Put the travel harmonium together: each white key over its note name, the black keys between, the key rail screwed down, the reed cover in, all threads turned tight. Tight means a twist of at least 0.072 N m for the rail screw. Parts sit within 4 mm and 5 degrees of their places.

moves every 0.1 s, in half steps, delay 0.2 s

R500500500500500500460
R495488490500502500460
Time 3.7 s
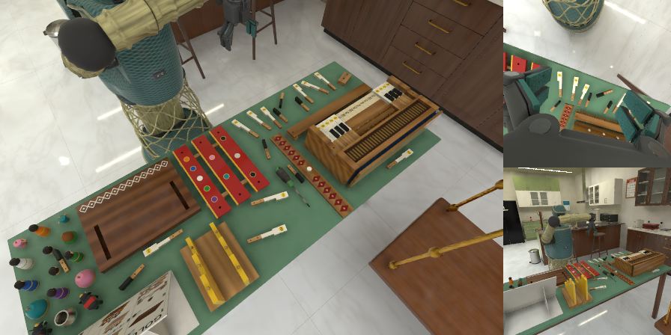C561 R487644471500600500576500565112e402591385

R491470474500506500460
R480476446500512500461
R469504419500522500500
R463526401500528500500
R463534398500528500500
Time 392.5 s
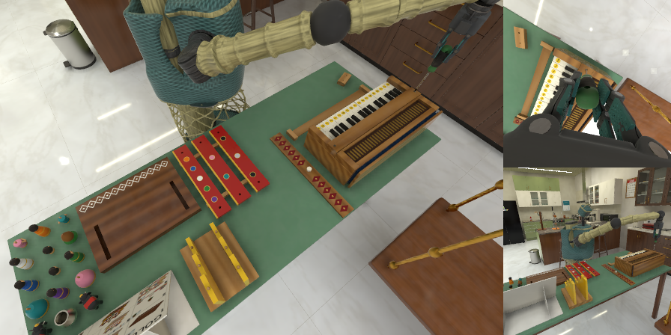C561 R673642450500600500572500431030e557603427

R504510500501554502500
R503510501500552500500
R503510501502552499500
R502510499502552499500
R502510499502552499500
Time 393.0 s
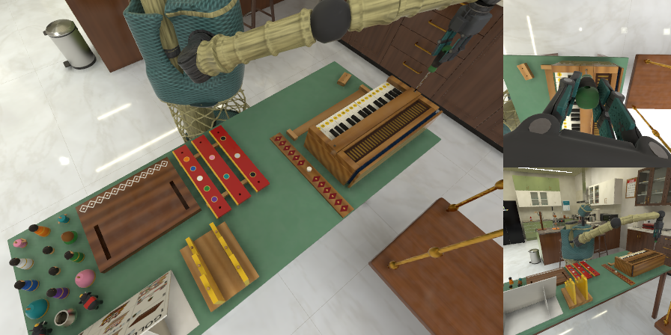C561 R674643450500600499531499405030e557603429

R503510501502552499500
R503510501500552500500
R503510501502554499500
R502510499502554499500
R502510499502552499500e496490500
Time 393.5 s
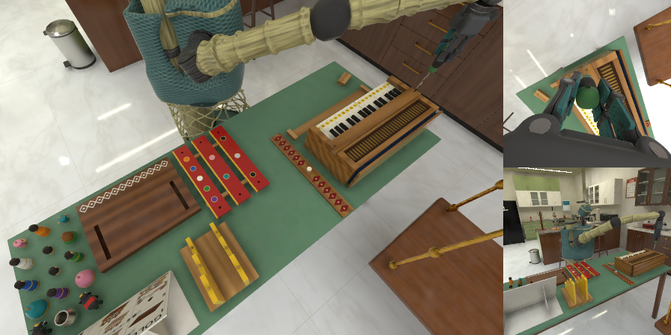C561 R674643449499600499482499402030e556602430

R503510501502552499500e495490503
R503510501502552499500
R503510501502552499500
R503510501501554497500
R501510502501554497500
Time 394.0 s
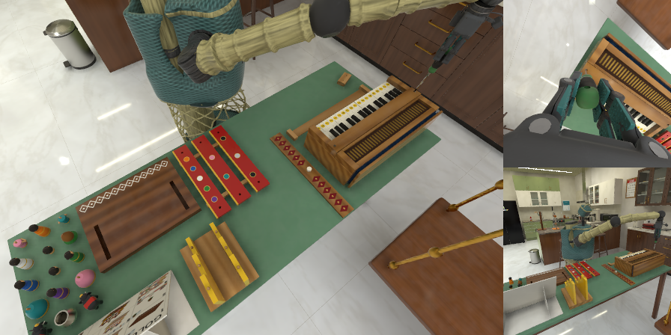C561 R674643448499600500437499422030e556600431

R503510501501552497500
R503510501501552497500
R503510501501552497500
R501510502501552497500
R502510499501554497500
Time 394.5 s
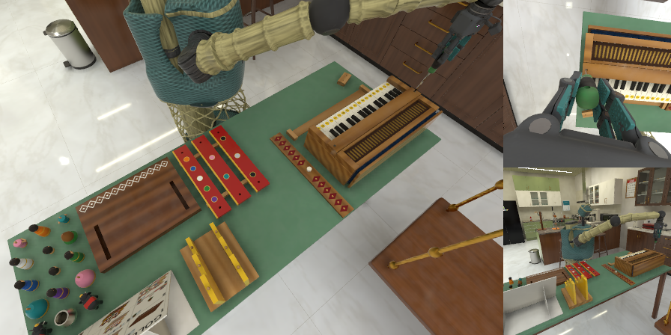C561 R673643448499600500408499462030e555598432

R502510499501554497500
R503510501499552498500e494498490
R503510501499552498500
R502510499501554497500
R500510500501554497500
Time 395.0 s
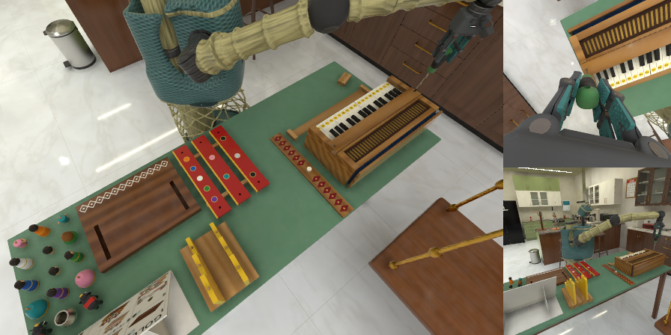C561 R672643448499600500401499510030e555597432

R501510502499552498500
R501510502497552499500e496500490
R501510502497552499500e495502489
R502510499499552498500
R502510499499554498500
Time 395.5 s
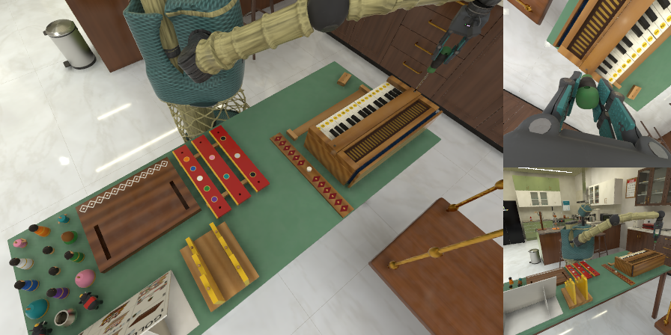C561 R672643448499600500418499557030e554596432

R501510502497540499500
hold
R502510499499504498500
hold
hold
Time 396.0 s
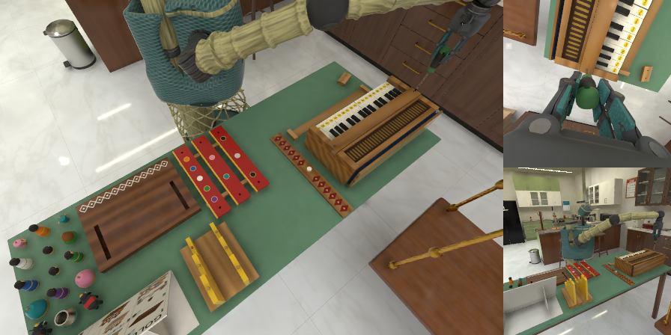C561 R672643448499600501440499580030e553595432

R503502501
R503492501
R504488500497474499500
R503488498498432497500
R503496501499406498500
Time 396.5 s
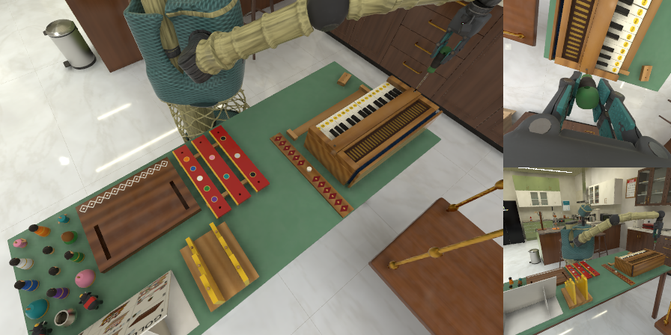C561 R672642448499600501438499578030e553595432

R503500498500400500500
R504500500501398502500
R504500502500398500500
R504500502502398499500
R504498502500398500500
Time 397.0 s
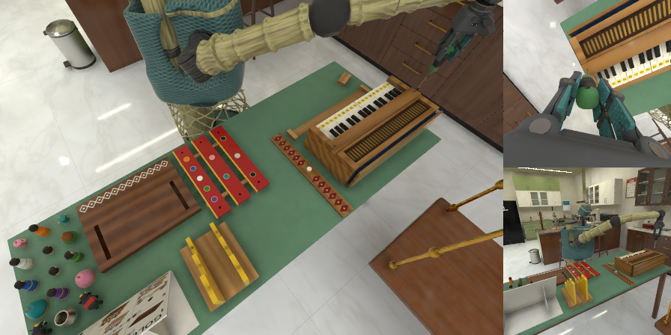C561 R673641448500600500400500501030e555599430

R504500502500400500500
R503500505500400500500e504508500
R500498504500398500500
R499498506500398500500
R500500504500398500500
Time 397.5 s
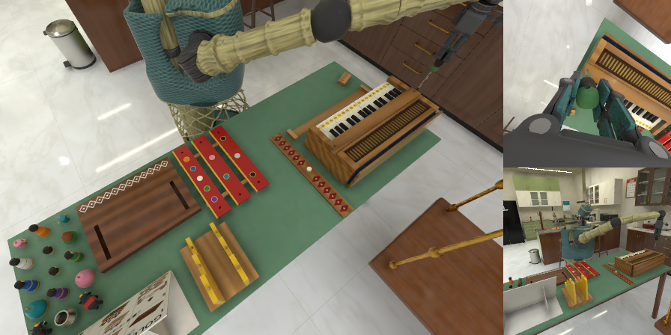C561 R674641448500600500443500418030e557602429

R500500504500398500500
R499500506500398500500
R496498505500396500500
R496500505501394502500
R498500504501394502500
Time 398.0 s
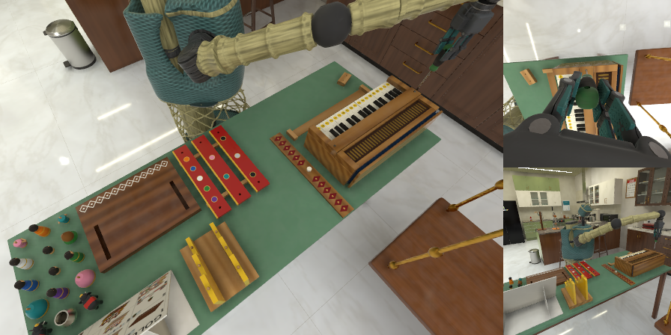C561 R674641450500600500536500407030e557605427

R497500502500394500500
R494500501502394499500e496502486
R494498501502394499500
R496498500500396500500
R496500500498398501500
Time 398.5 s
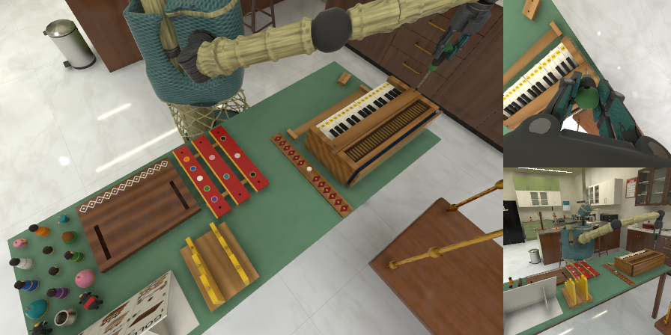C561 R673641450500600500598500482030e557607424

R494500499500398500500
R496498498500400500500
R498498497500426500500
R500500500500466500500
hold
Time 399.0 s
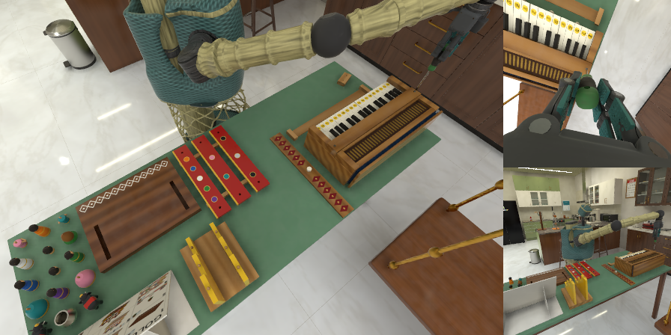C561 R672641450500600500572500569030e557609421

hold
R498510501
R497520502
R498516501500506500500
R501512502501516502500
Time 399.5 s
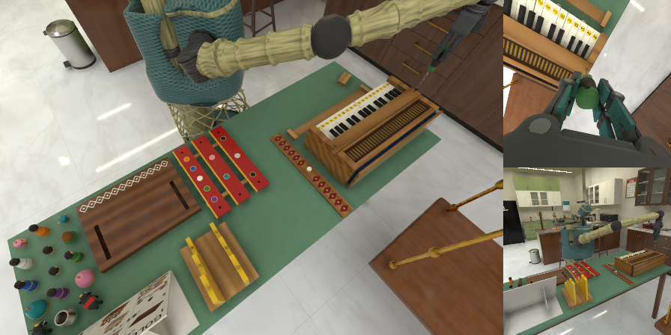C561 R672642450500600500567500575030e557610420

R504512502501532502500
R502512503501544502500
R502510503501550502500
R504510502501552502500
R504510502501552502500
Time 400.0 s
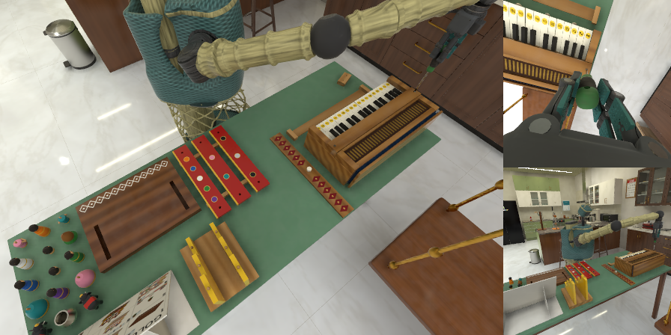C561 R672643450501600500584499554030e557609420

R502510503500550500500
R502510503500550500500e499492506
R503510501501552502500
R503510501501552502500
R503510501501550502500
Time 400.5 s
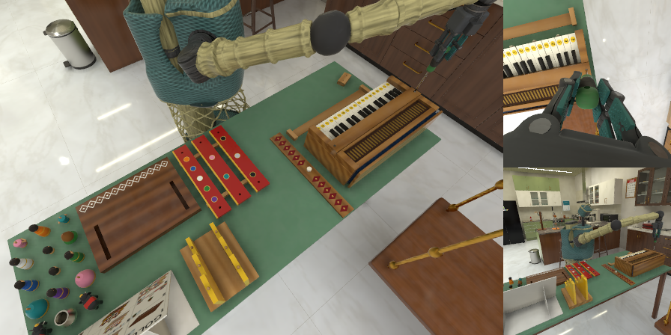C561 R672643450501600500600499510030e557608422

R503510501501538502500
R501500502500500500500
R500500500
hold
hold
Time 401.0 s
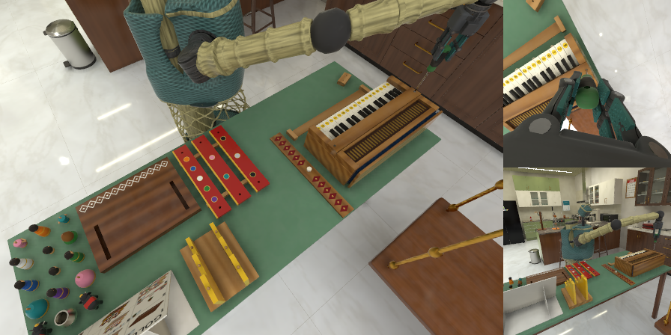C561 R672643451500600499599499486030e557607423

hold
R501500502500502500500
R499502503500508500500
R499504503500514500500
R499504503501518502500
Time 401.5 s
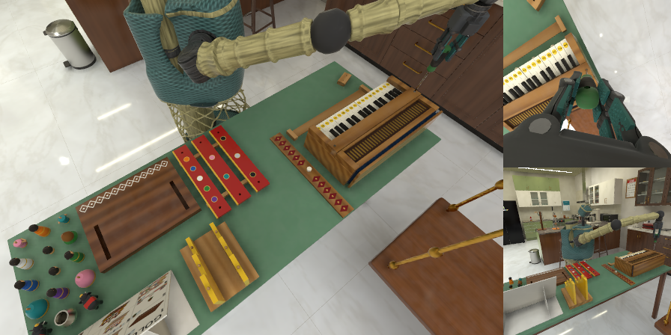C561 R672643450500600500599500485030e557607423

R500504500501518502500
R500500500500498500500
hold
hold
hold
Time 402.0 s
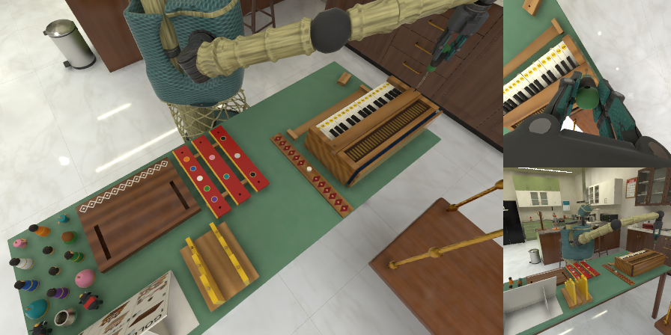C561 R672643451501600499598499478030e557607423

hold
R499472498502504499500
R495446489506510499500
R483440466516524495500
R473458442522538491500
R461478423528544487500e428474378
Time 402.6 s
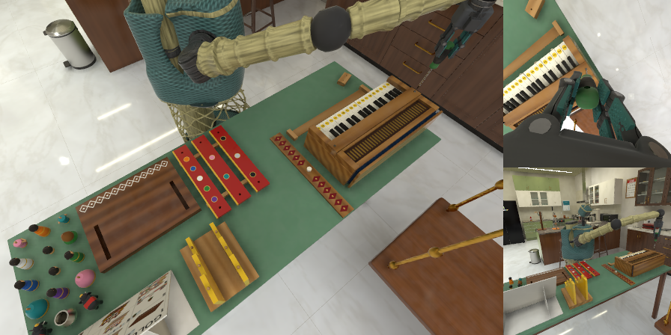C561 R672637449501600502597499475030e556605423

R451494422528542487500e410478365
R444502429525542484500
R439508432524544482500
R432514436523544481500
R428516441522544479500
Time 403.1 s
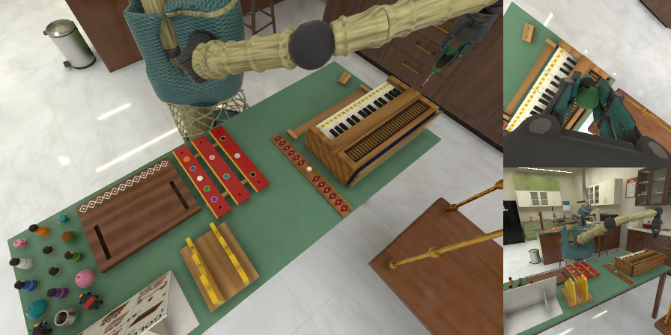C561 R662632431517596520580498440030e536600392

R424520451519544478500
R423520461517544475500
R424524470515544474500
R424526477512544474500
R429528485509544473500
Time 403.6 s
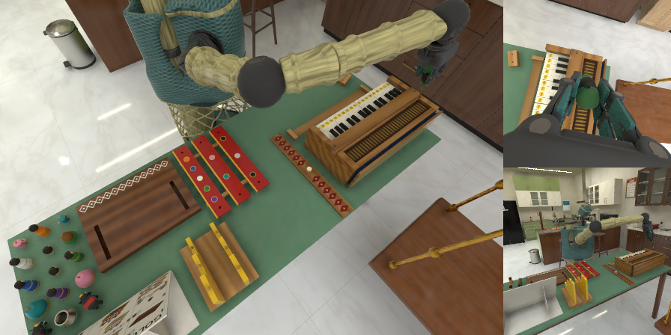C561 R643637416547585524547498412030e502601362

R435528494507542474500
R442530501506540475500
R449532506503540475500
R454532510500540474500e476504492
R460534511497540476500
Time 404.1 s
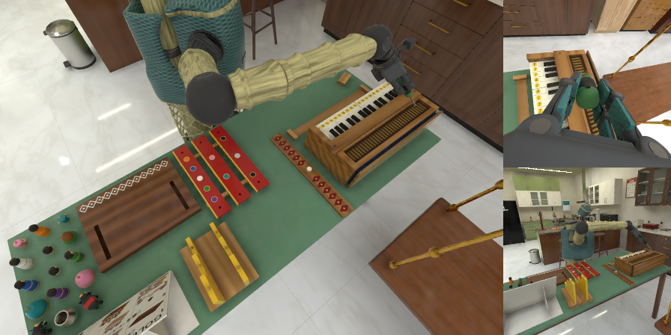C561 R624645412574567505508499400030e476601351

R466536514496542474500
R474538519492544472500e551482525
R479540520489546471500e579472540
R488542519487546472500
R497544518484546475500
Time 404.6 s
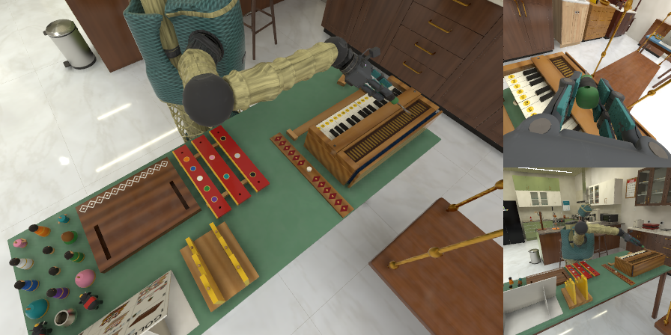C561 R613655415585546473470500405030e478601352

R506550517482548476500
R516556521481548477500
R525570525477546479500
R530578526479542482500e658544609
R522566519485528488500e608528590
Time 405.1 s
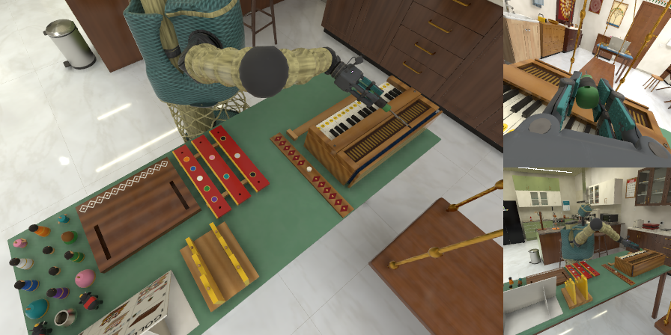C561 R613668420573520435433500426030e512597371

R509546511492512495500e558504563
R500520504e522496531
hold
hold
hold
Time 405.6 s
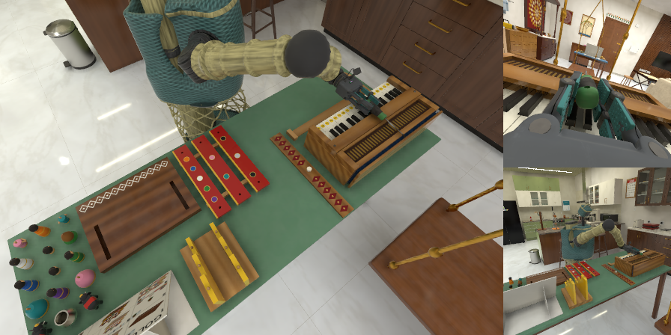C561 R617682424559505420419500441030e536602390

hold
R500504500e505492511
R500506500e506488517
R499506503e507484522
R498508501e505484523
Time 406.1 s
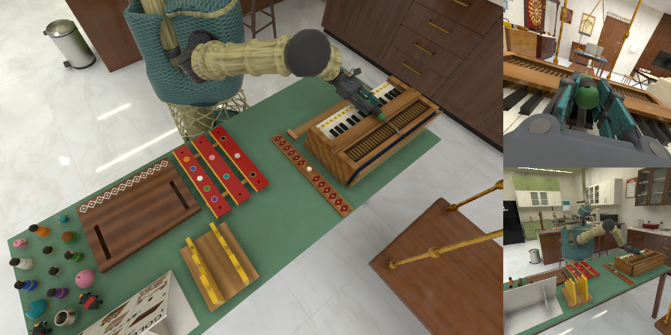C561 R617683424559506420419500441030e537601391

R500498500e497506492
hold
hold
hold
hold
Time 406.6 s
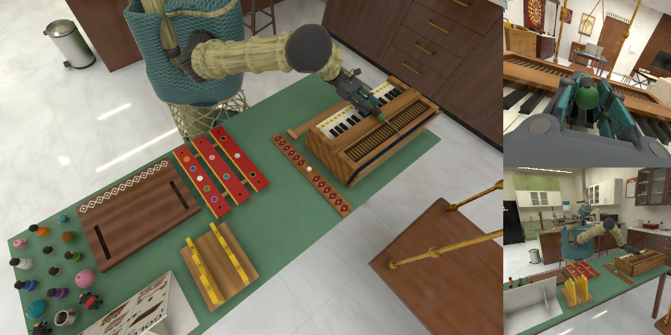C561 R617683424559506419419500441030e537600392

hold
R500500500500500500521
hold
hold
R498500501
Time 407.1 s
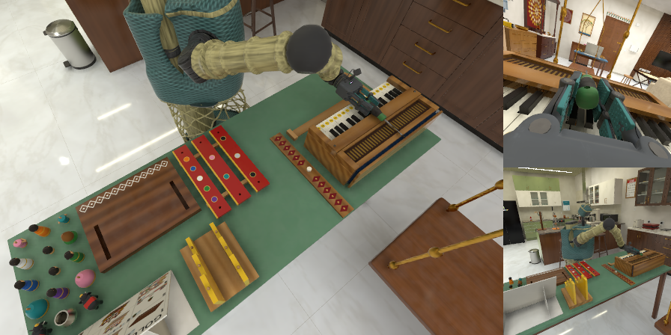C561 R617683424559506420419500441032e537600392

hold
hold
hold
R504500495513500509500e483480496
R506500491523500518500e466464491
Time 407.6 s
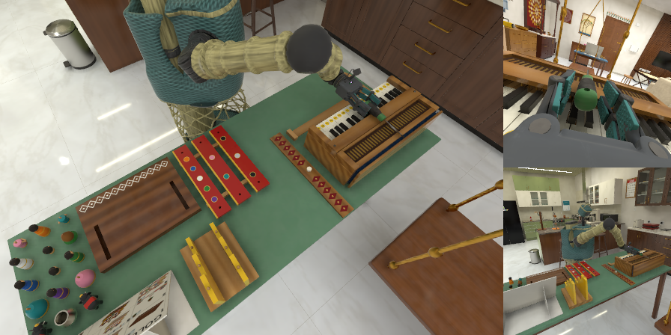C561 R617683424559506420419500441051e537600392

R503494493530500521500e457470477
R502494496530500521500
R504496495530500521500
R504496495530500521500
R504494495530500521500
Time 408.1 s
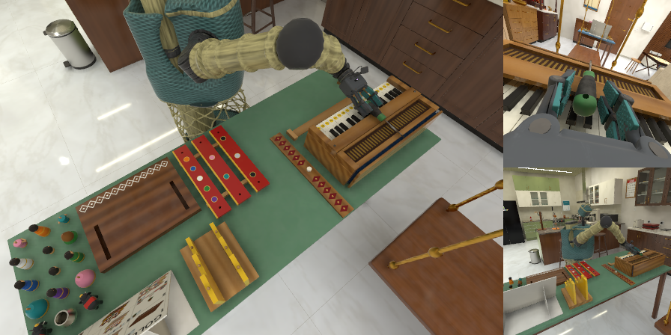C561 R618683422556530423419500441051e529595388

R502494496530500521500
R502496496530500521500
R504496495530500521500
R504496495530500521500
R502498496529500520500
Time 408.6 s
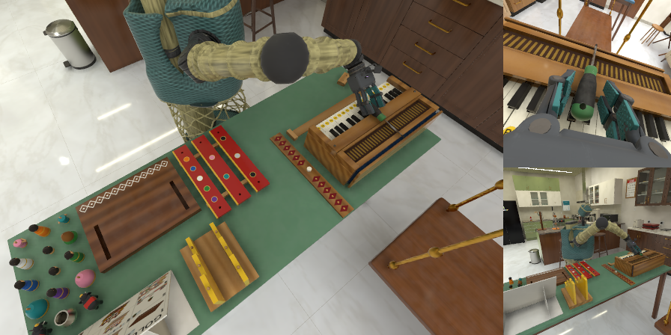C561 R619682421547561436419500441051e519596377

R502498496529500520500
R502500496530500521500
R503500498530500521500
R503500498529500520500
R503500498529500520500
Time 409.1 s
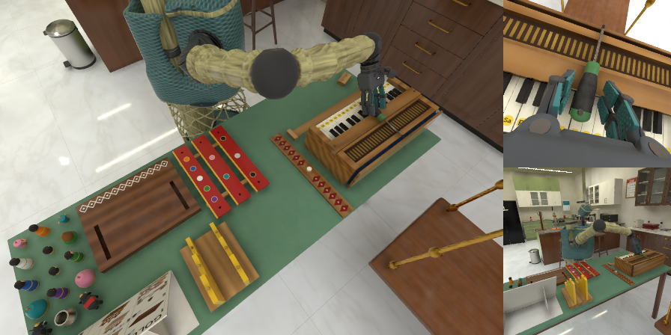C561 R620681420532584456419500441051e514601369

R502500496530500521500
R502502496530500521500
R502502496529500520500
R502502496529500520500
R503502498527500521500
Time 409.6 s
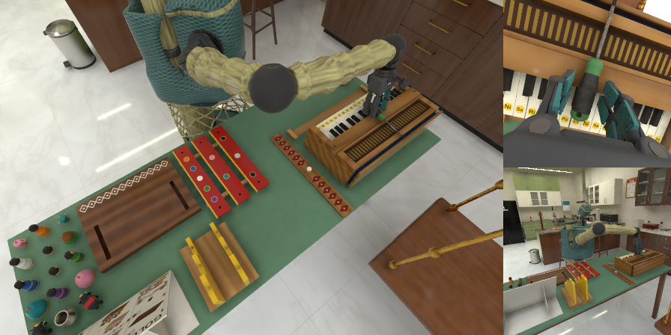C561 R621681419513597481419500441051e513608365

R502502499517500513500
hold
hold
hold
hold
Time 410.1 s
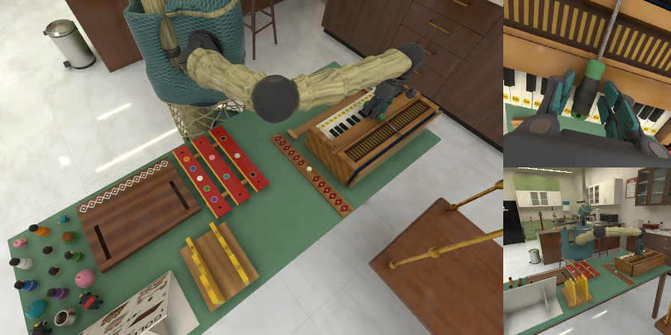C561 R621682418500600500419500441051e515613363

hold
hold
R500500500
hold
hold
hold
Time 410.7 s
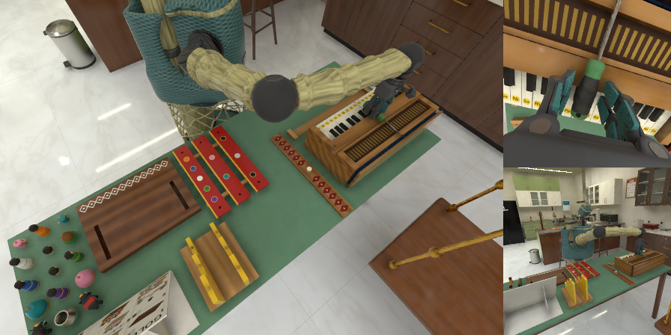C561 R621682418500600500419500441051e514613363

hold
hold
hold
R499500503500502500500
R498498504500506500470
R498498504
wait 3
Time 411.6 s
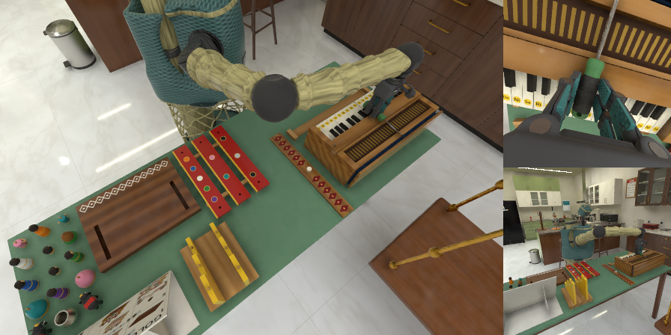C561 R621682419500600500418500443032e514613363

hold
R500468500
R492440495e488484500
R464434480
R435448460
R418476448
R411502445
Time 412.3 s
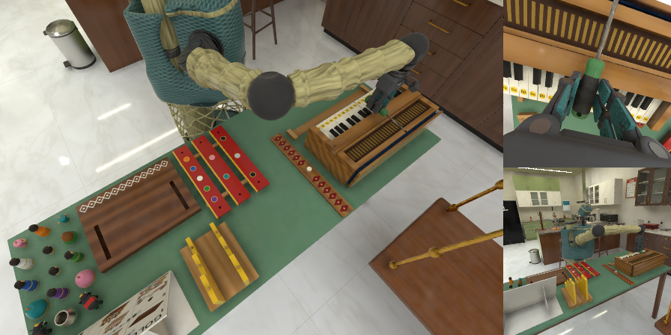C561 R618672417500600500418500443032e510610361

R408514444
R407514443
R406514441e408544451
R407514442499498503500
R407516442
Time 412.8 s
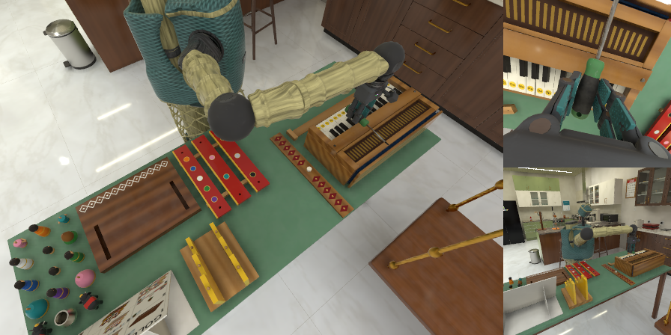C561 R594671401501600500418501443032e485615347

R407516442
R408514444
R408514444
R407516442
R407516442
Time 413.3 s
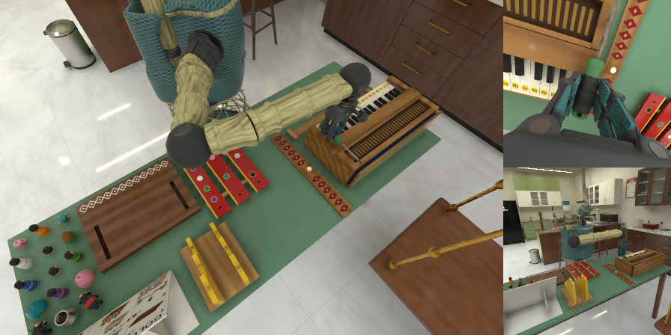C561 R569675385501600500418501443032e458629337

R407516442
R409520446
R417538451499498503500
R430560456
R453584470
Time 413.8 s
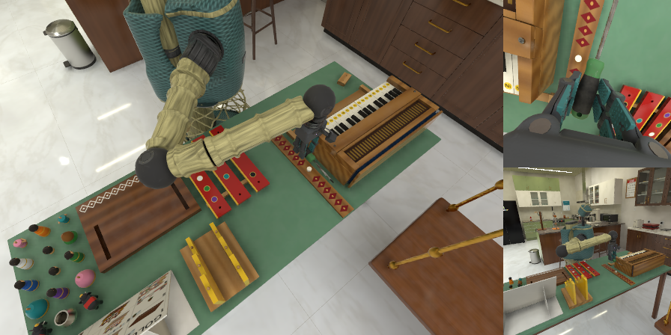C561 R544680369501600500418501443032e432651333

R474600485
R489600497
R497588502
R499566503
R499544503
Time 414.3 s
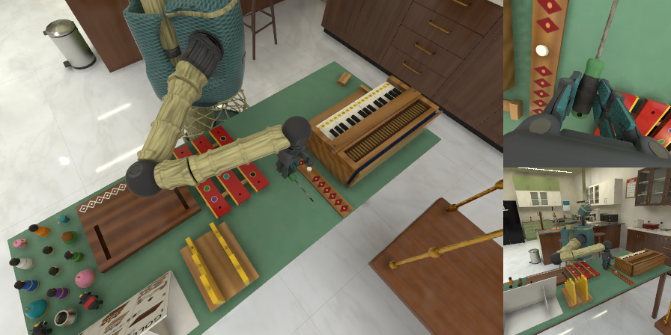C561 R533703361499600500418499442032e418668335

R499522503
hold
hold
hold
R500498500
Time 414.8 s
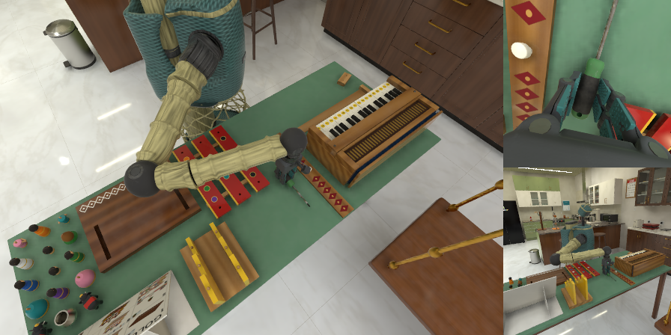C561 R532714362499600500418499442032e416671336

hold
R501496502
hold
hold
hold
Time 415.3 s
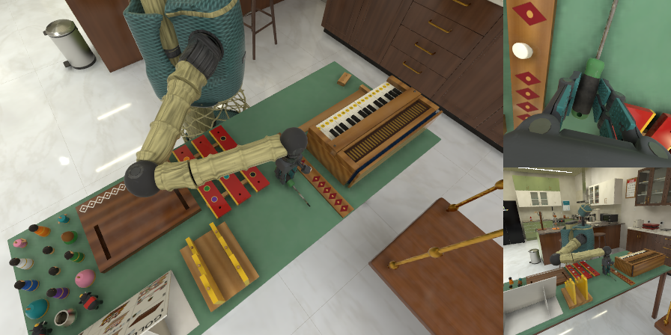C561 R533714362500600500418500442032e416670336

R500502500
R500506500
R501508502
R501508502
R499508503
R498508501
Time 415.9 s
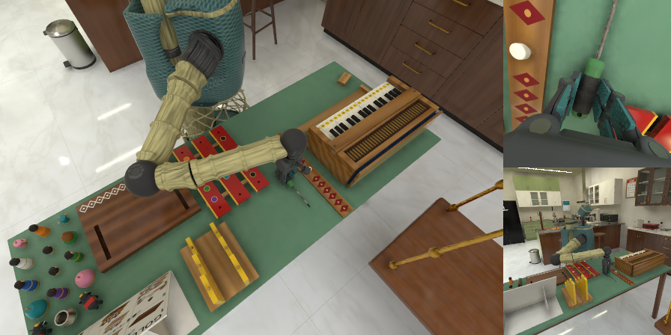C561 R533715362499600500418499442032e416670336

R500498500
hold
hold
R499498503
hold
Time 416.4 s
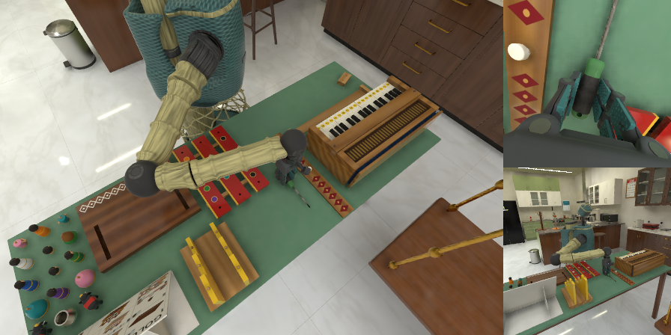C561 R533716361500600500418500442032e416671336

hold
R501498502500500500512
hold
hold
R498500501
hold
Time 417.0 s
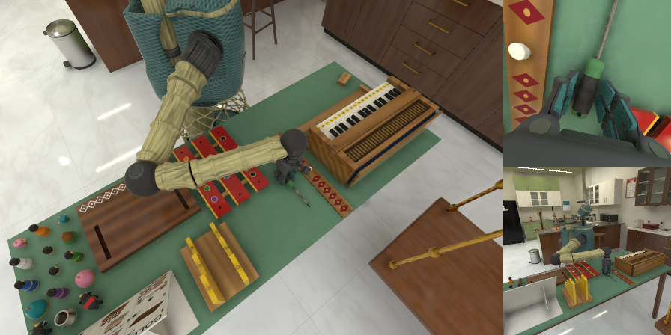C561 R533715362499600500418500442044e416670336

hold
R501468502500500500492
R504440502500502500500
R513428506500514500500
R522436510500528500500
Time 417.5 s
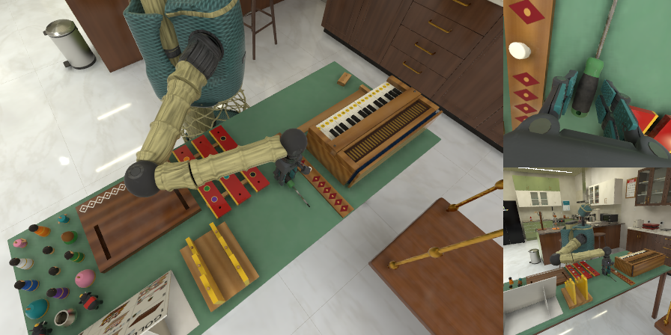C561 R533713362500600500418500442043e416670336

R530452510500548500500
R531472511500564500500
R531484511498568501500
R532488513498570501500
R533492515500570500500
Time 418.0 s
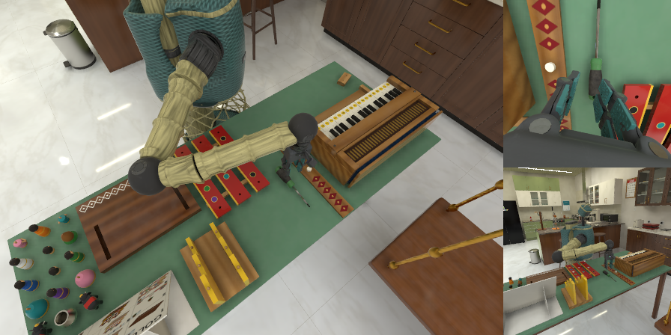C561 R539699364500600500404500474036e423662334

R533496515500570500500
R535496514500570500500
R535498514500570500500
R534498512499570498500
R534498512499566498500
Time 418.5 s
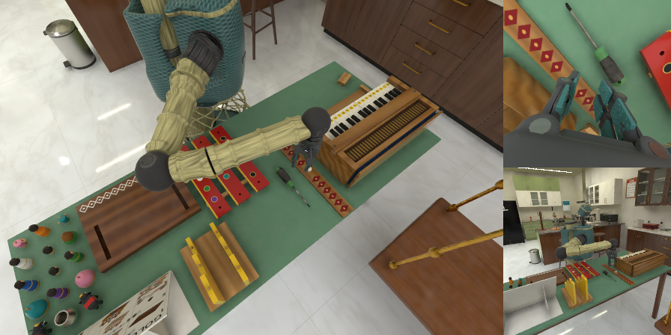C561 R548697367499600500408499539036e433652333

R533498515500550500500
R530498514500530500500
R519498507500514500500
hold
R498500501
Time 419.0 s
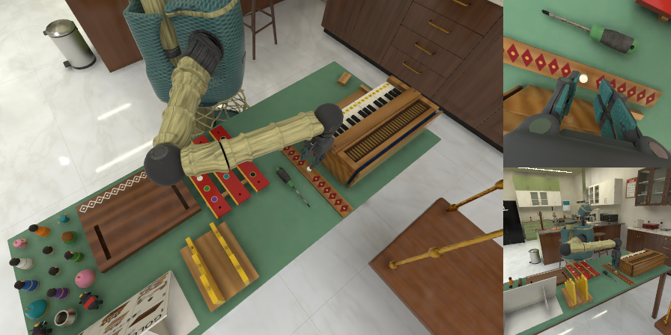C561 R557697371500600500439500580036e442644333

hold
hold
hold
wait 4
R502524499
R505552497
